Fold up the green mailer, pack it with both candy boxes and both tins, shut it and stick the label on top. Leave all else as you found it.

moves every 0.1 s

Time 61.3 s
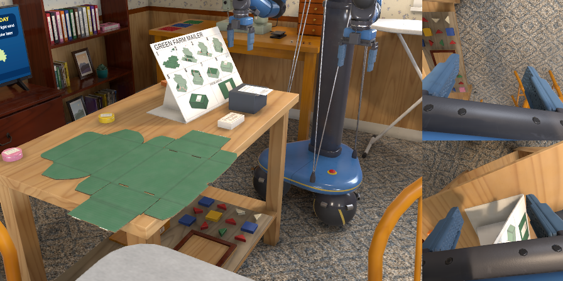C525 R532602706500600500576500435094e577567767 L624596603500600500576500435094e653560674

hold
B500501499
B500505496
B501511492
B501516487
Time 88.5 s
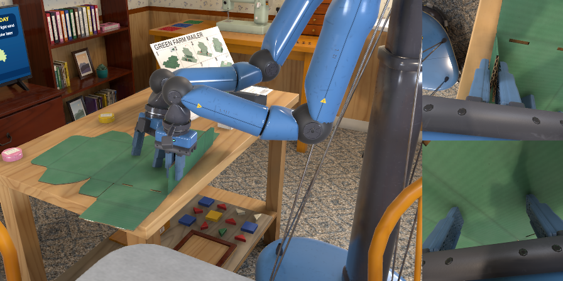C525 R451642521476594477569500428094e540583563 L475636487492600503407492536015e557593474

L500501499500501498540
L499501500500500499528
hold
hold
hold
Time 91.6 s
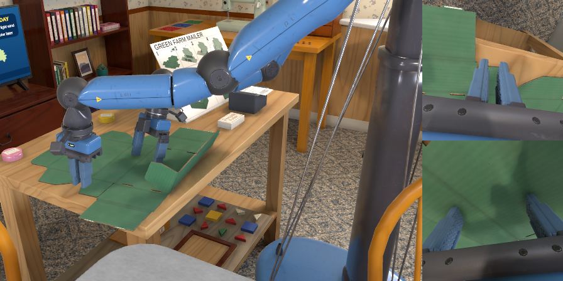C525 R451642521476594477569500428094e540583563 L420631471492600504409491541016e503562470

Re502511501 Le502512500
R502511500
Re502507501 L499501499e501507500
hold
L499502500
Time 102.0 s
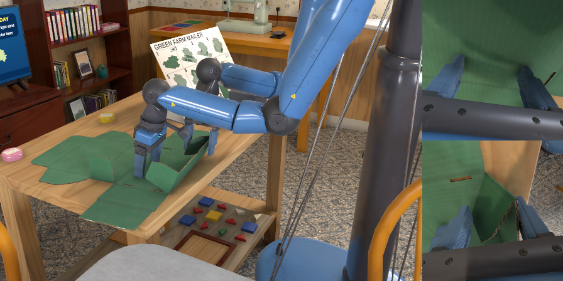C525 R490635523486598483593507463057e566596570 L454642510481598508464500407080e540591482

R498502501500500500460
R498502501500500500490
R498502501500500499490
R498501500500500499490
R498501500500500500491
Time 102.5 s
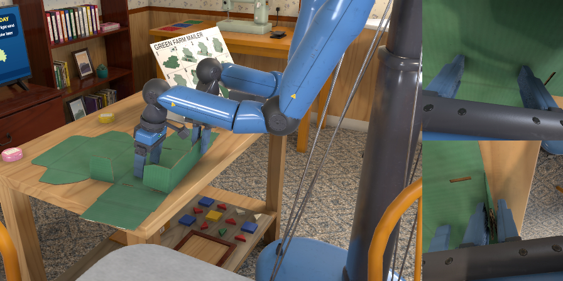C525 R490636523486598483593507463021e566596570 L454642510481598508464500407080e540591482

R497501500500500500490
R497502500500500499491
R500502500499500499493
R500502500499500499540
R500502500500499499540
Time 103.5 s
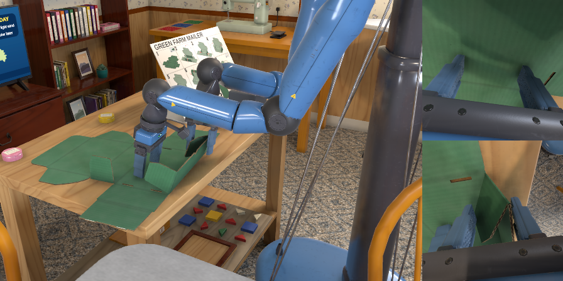C525 R490635524485598484593508463053e567596570 L454642510481598508464500407080e540591482

hold
hold
hold
R498499500
R499486503501501500500
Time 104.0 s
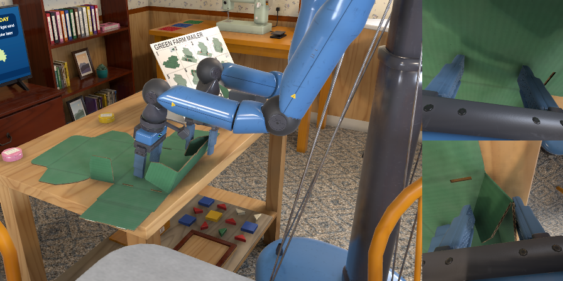C525 R490635524486598483593507463058e567596570 L454642510481598508464500407080e540591482

R499471507503501500460
R499462512504500500460
R497460519505500501460
R488474533505500502465
R479492545505500502500
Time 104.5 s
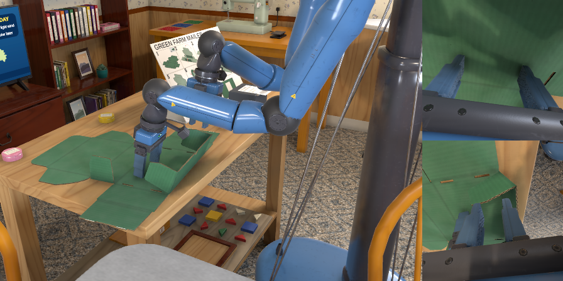C525 R489617533483598491592513463022e563596569 L453642510480598508464500407080e540591482

R474503550505500500500
R471508549506499498500
R467514545507499494500
R464519541506499492500
R463522539504498494500
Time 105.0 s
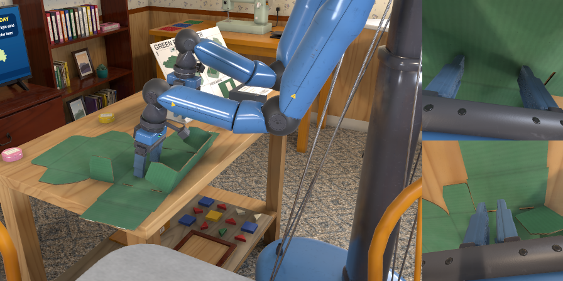C525 R474622558489599501593510466016e552593572 L453642510481598508464500407080e540591482

R463523536502498496500
R468520530501498499500
R475516523
R485510512501499501500
hold
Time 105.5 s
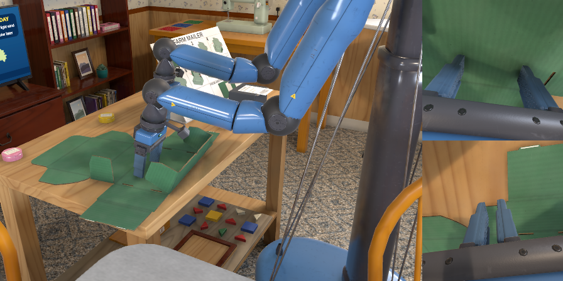C525 R460631573492600502595508469016e542589576 L453642510481598507464500407080e540591482

R497502500
hold
hold
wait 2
R497503499
hold
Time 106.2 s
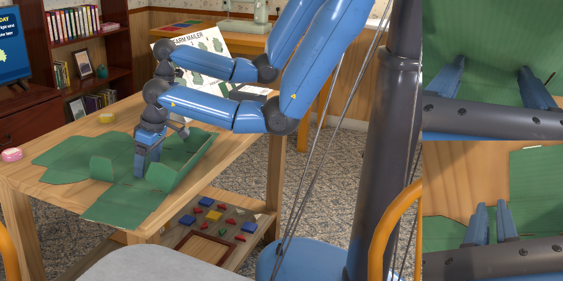C525 R460631573491600503595509469016e542589576 L453642510481598508464500407080e540591482

R498502500
hold
hold
R497517500499500498500
R496530499499500497500
R496530499499500497500
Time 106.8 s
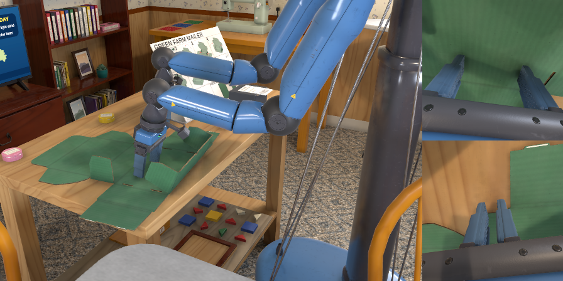C525 R459639572494600502595506469016e542589576 L453642510481598508464500407080e540591482

R496524498
R496514496
R496505494
R495503493
R495503493 L499513501
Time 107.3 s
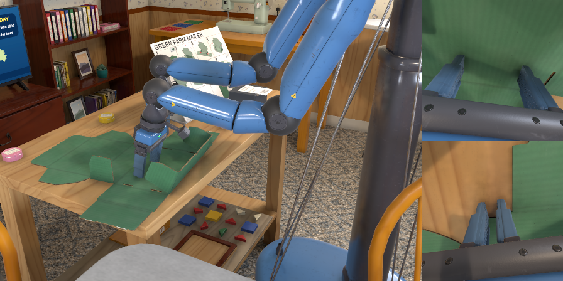C525 R458643571495600502595505469016e540588575 L453642510480598508464500407080e540591482

R495502494500500502500
R496501494500500504500
R496500494501499508500 L499513501
R495499494503499512500
R496499494503499515500
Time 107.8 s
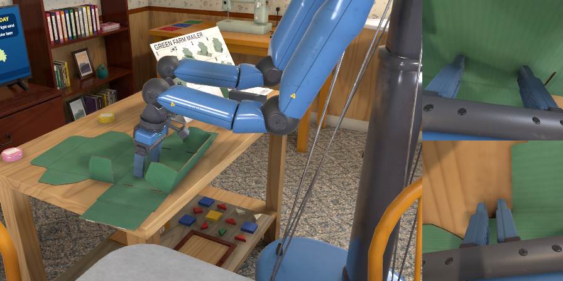C525 R458642571481598508593520469016e546590575 L453642510481598507464500407080e540591482

R496499494502499515500
R497498493496501511500
R497497492489503507500
R496495492486505505500
R496494492485505504500
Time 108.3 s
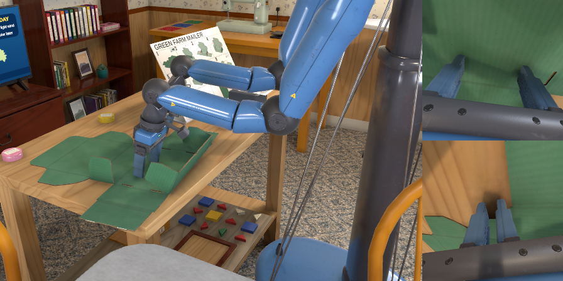C525 R458640570467594501587531461016e556594576 L453642510480598507464500407080e540591482

R495490489484502505500
R493487486484500506500
R491484481487498505500
R489483477492497503500
R487486475497496497500
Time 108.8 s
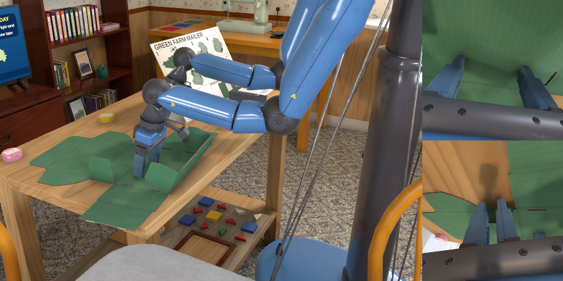C525 R455631561460589479585528455016e557595577 L453642510480598508464500407080e540591481

R486492473501496492500
R485497472502497492500
R486500470501498495500
R487505471500499497500
R487511472
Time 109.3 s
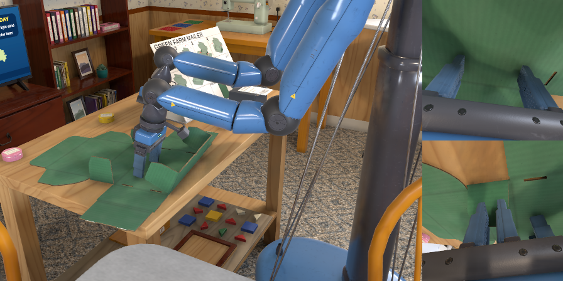C525 R448631546470593479589520459016e544589572 L453642510480598508464500407080e540591482

R488516476500500500500
R491520482
R493521487
R495519491
R496512496
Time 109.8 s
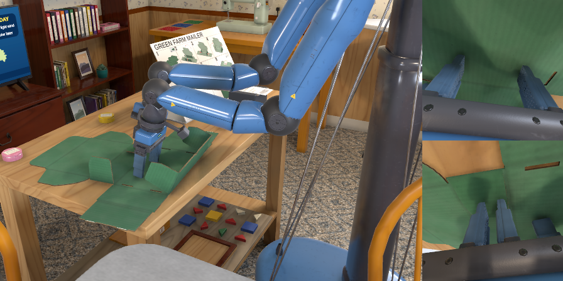C525 R445640538470593479589520459016e540587568 L453642510480598507464500407080e540591482

hold
hold
hold
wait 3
R499494503502500497500
R500483507505499494540
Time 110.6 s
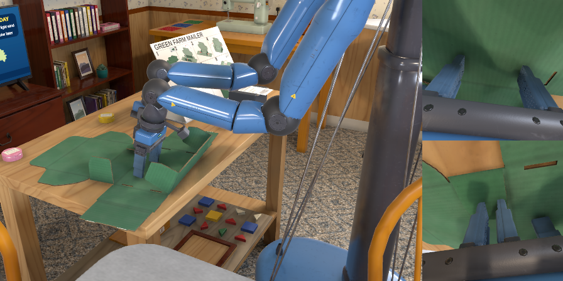C525 R445637539473594482590518460016e539587568 L453642510480598508464500407080e540591482

R500474511507498492540
R501470513508498490540
R501471516509498489540
R501475520509499489540
R503485522509500493540
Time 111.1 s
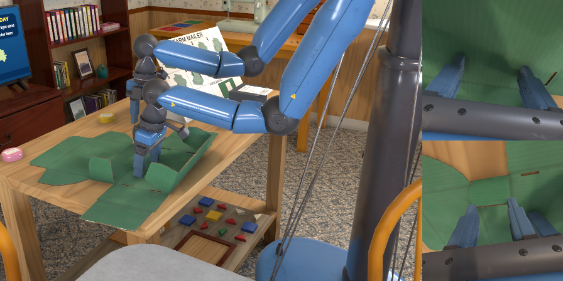C525 R447622547490599496593508465050e529580566 L453642510480598508464500407080e540591482

R504496522509500498540
R502501514506500500538
R500502505
hold
hold
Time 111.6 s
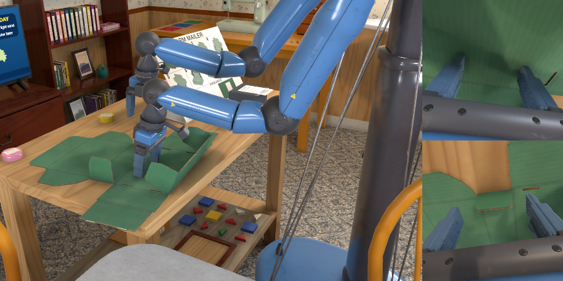C525 R449622552490599503593511465094e530581567 L453642510480598508464500407080e540591482

hold
hold
R497514500
R497527500 L499514501
R498531500
R498527499
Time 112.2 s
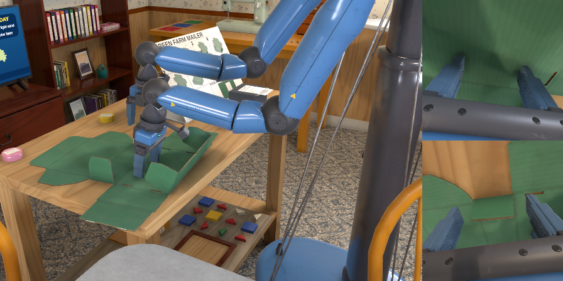C525 R449630552490599504593511465094e531582567 L453642510480598507464500407080e540591482

R500518498
R503508498
R505503497
R506502497
R507500497500500498500
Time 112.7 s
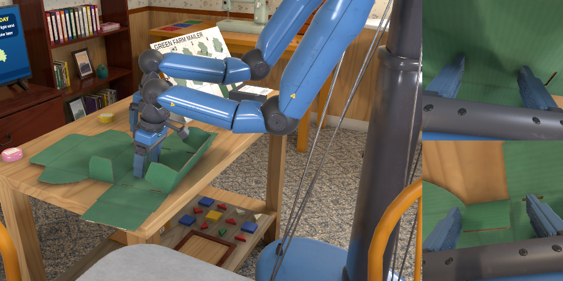C525 R450634551488599504593512465094e534583567 L453642510481598507464500407080e540591482

R508498496499499496500
R510496495499499495500
R511495495499500495500
R512493495498500494500
R514494494498500493500
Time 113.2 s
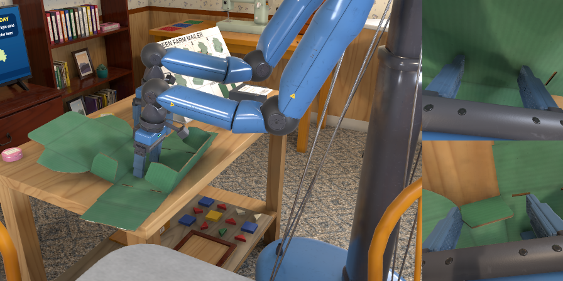C525 R454628549492600503593508465094e535584567 L453642510481598507464500407080e540591482

R515494494498500493500
R516495493497499492500
R517496492497499493500
R518498491496499494500
R518499491494500496500
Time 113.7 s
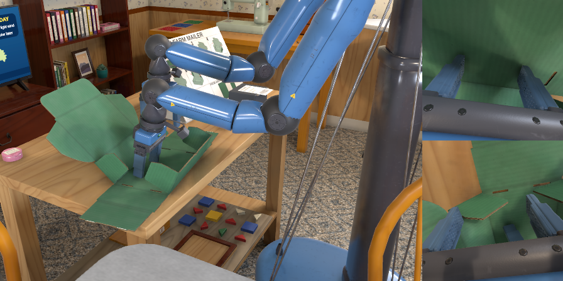C525 R462623546499600498594501465094e537585566 L453642510481598507464500407080e540591482

R517499492493500499500
R516501492494500501500
R514502492496500500500
R513503493497500499500 L499514500
R512504494497500499500
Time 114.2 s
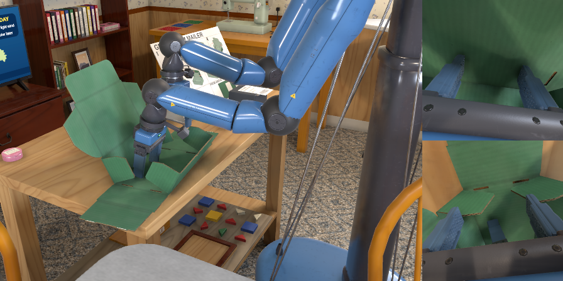C525 R471621542496599490594500465093e545589568 L453642510481598507464500407080e540591482

R513508494
R512512495499500498489
R509515497501500498500
R505517498504500499476
R501518500505499500500
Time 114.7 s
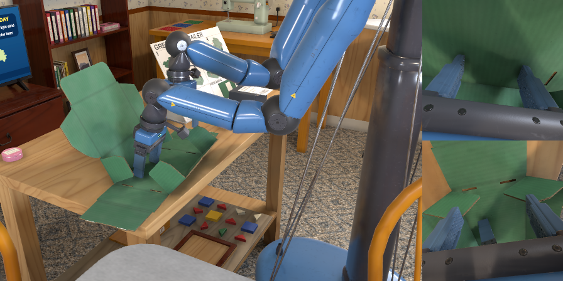C525 R475621540498599488593498464092e547590568 L453642510480598508464500407080e540591482

R499519501506499500464
R498520501507500500500
R499520501507500500485
R500520501507499500500
R499518501506499501500
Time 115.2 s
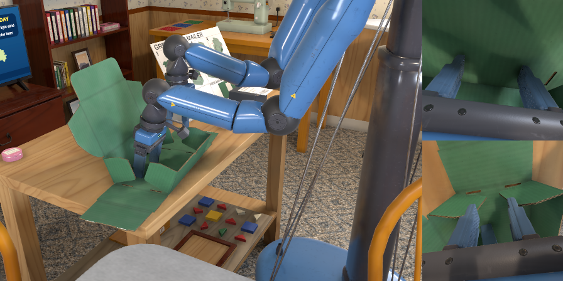C525 R474623540497600497594502465043e546590566 L453642510480598508464500407080e540591482

R499520502505500502500
R500521502504500503500 L499512500500501499460
L500500496499500498460
R502521502 L502485491499500497460
L502466487499500498500
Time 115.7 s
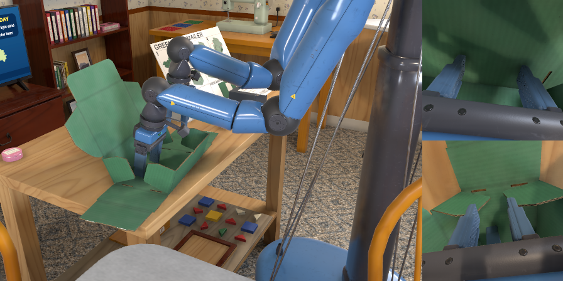C525 R473623540490599502593510465043e549591566 L454639508482598507464500407070e540591481

L504456484499500497460
L503455481498499496460
L499459476498499495460
L491474466499500496460
L485488456499500497500
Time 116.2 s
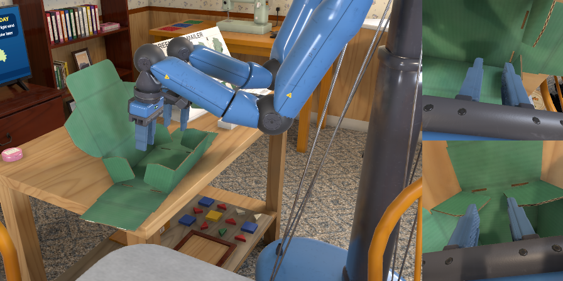C525 R472623540489599502593510466043e549591566 L455618495487599505465500406023e534589478

L483496452498500497500
L481498451498500498500
L481501452498500497500
L482505453498501495500
L482512454498501495500
